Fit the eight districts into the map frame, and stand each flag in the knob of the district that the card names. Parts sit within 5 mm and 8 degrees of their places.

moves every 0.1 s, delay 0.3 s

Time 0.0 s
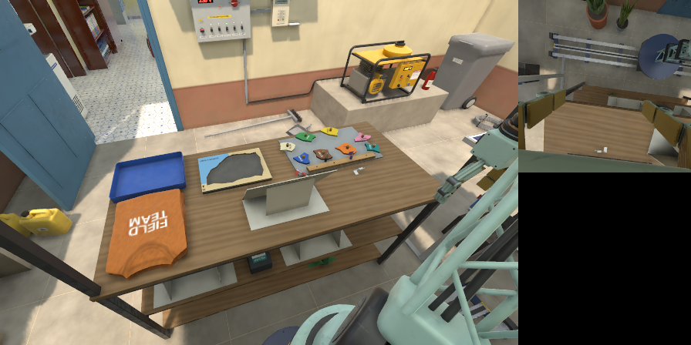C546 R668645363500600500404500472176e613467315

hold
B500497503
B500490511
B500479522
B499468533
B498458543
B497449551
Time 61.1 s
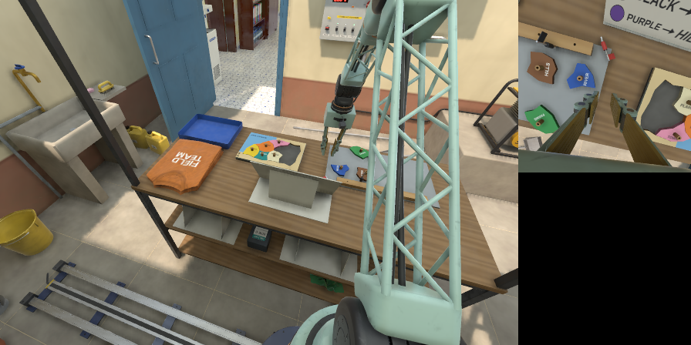C546 R592683464500600501401500514032e573510386

R522514484499493499500
R512512492499498499500
R504507497
hold
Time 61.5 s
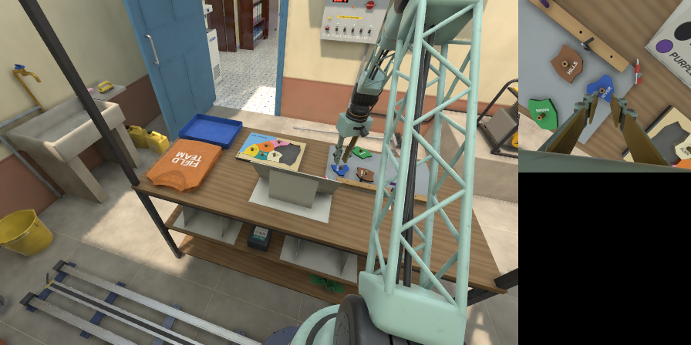C546 R605687455499600501402500482032e584510383

hold
hold
R499507498
R499514497
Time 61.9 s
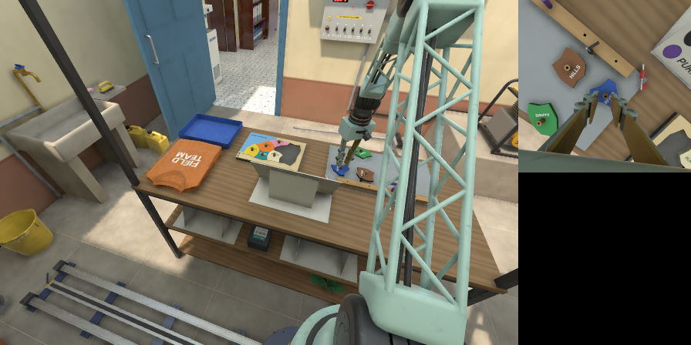C546 R608690453500600500402500480032e586512384

R500516497
R500512499
hold
hold
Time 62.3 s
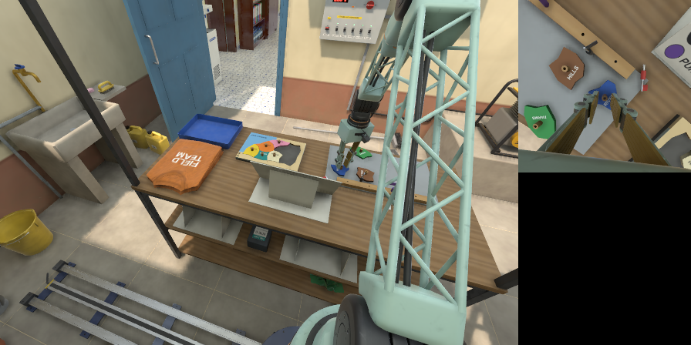C546 R607694452500600500402500480032e586513385

hold
R500500500
hold
R500500500500500500468
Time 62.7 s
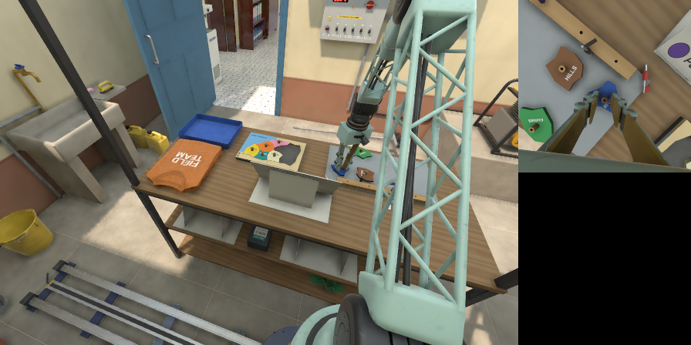C546 R607696452500600500402500480032e586515386

hold
hold
hold
hold
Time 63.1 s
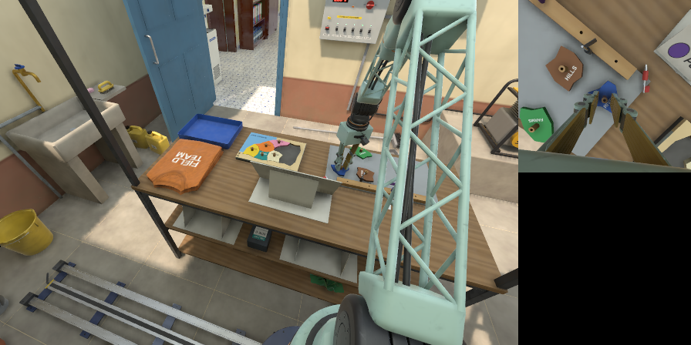C546 R607696452500600500402500480032e586515386

hold
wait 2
R500491500
R497481501500501500500
R485472507500506500500
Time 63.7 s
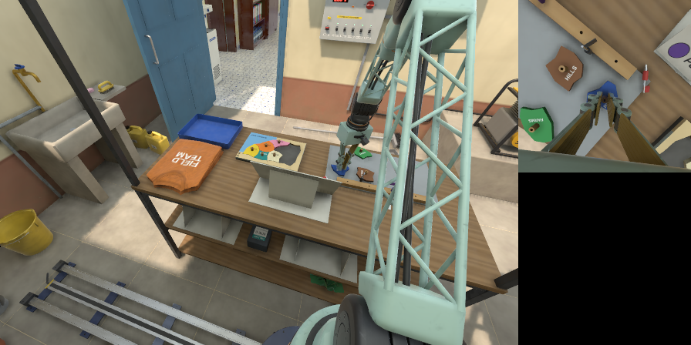C546 R607696452500600500402500480014e586515386

R472472514499512500500
R462477521499521500500
R456483523499528500500
R454490525500532500500
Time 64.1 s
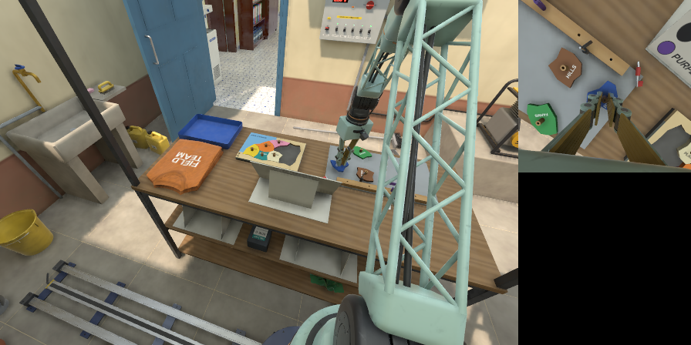C546 R603688454500600501401500486014e584511384

R454493524500532501500
R454495524501532501500
R453497525501532501500
R452499525501532501500
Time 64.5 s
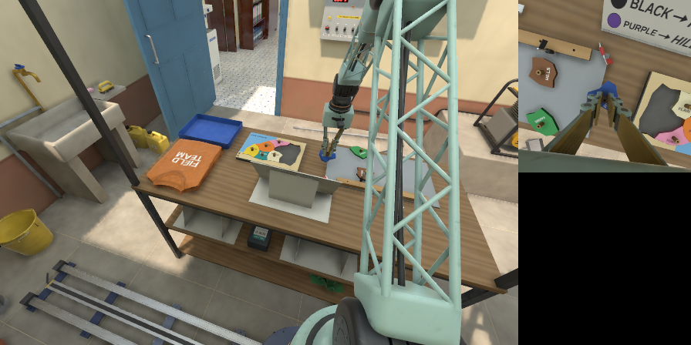C546 R586681464501600499404502527014e571509385

R453500525501532501500
R453502524502532501500
R453504524502532501500
R453506524502532501500
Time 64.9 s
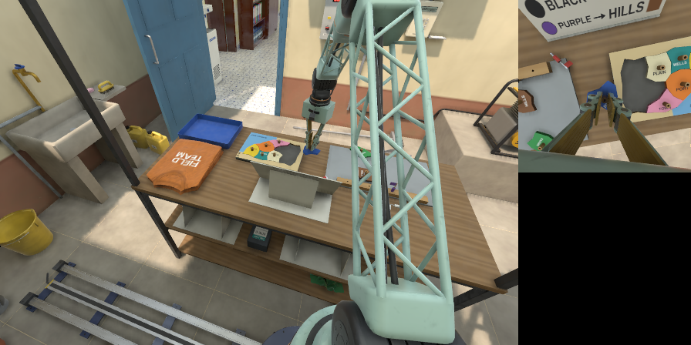C546 R566680474501600498426502568014e559512390

R455508524501530501500
R459511522501522501500
R466513518502514501500
R478513511502506501500
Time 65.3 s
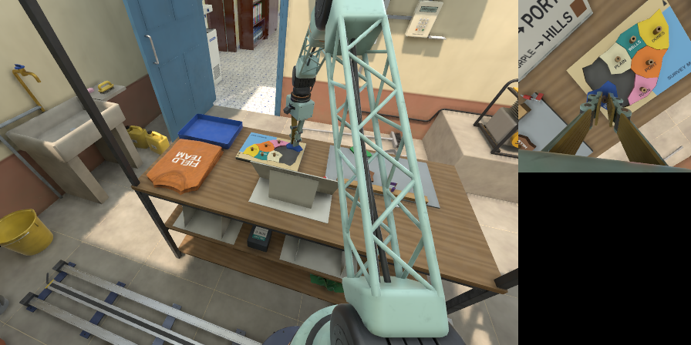C546 R547681484501600499465502594014e547519395

R488511506502502501500
R496507503
hold
hold
